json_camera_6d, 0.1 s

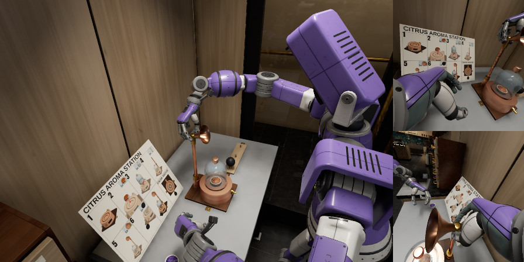R -17 25 1019, 28 93 25, -85 35 -38, 11, tips 16 32 123, 25 59 125, 1 56 123, -10 43 56. L 0 319 849, 40 23 89, 86 24 -44, 44, tips 15 -17 124, 24 -76 125, 6 -76 125, -10 -40 66. Base. Camera 1749, -5 -83 -55
{"right": {"position": [-0.017, 0.025, 1.019], "rotation": [0.441, 0.108, -0.891, -0.854, 0.355, -0.380], "gripper": 0.011, "thumb": [0.016, 0.032, 0.123], "index": [0.025, 0.059, 0.125], "middle": [0.001, 0.056, 0.123], "ring": [-0.010, 0.043, 0.056]}, "left": {"position": [0.000, 0.319, 0.849], "rotation": [0.309, -0.945, 0.102, 0.865, 0.235, -0.444], "gripper": 0.044, "thumb": [0.015, -0.017, 0.124], "index": [0.024, -0.076, 0.125], "middle": [0.006, -0.076, 0.125], "ring": [-0.010, -0.040, 0.066]}, "base": [0.000, 0.000, 0.000]}

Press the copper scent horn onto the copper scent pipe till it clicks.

{"right": {"position": [-0.016, 0.037, 1.027], "rotation": [0.437, 0.113, -0.892, -0.853, 0.367, -0.371], "gripper": 0.000, "thumb": [0.018, 0.065, 0.108], "index": [0.021, 0.041, 0.118], "middle": [0.005, 0.042, 0.116], "ring": [-0.010, 0.042, 0.056]}, "left": {"position": [-0.002, 0.318, 0.849], "rotation": [0.310, -0.945, 0.102, 0.865, 0.235, -0.444], "gripper": 0.044, "thumb": [0.015, -0.017, 0.124], "index": [0.024, -0.076, 0.125], "middle": [0.006, -0.076, 0.125], "ring": [-0.010, -0.041, 0.065]}, "base": [0.000, 0.000, 0.000]}
